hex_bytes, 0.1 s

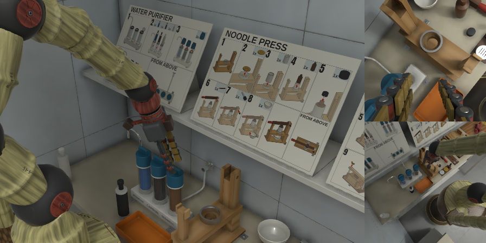R -36 663 951, 28 95 12, -9 15 -99, 41. Camera 992, 0 48 88, 100 1 0

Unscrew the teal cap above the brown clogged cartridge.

76475481180A7C7A08B07
